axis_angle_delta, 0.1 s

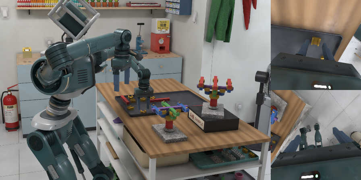R 378 -175 1143, 0 0 -100, 0 -100 0, 110. L 308 373 847, 0 1 -100, -84 -54 0, 45. Base. Camera 885 -1493 1551, -31 91 -29, 95 33 2

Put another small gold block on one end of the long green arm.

left position: 0.0 0.0 -0.5; rotation: -0.92 0.40 0.01 0.4
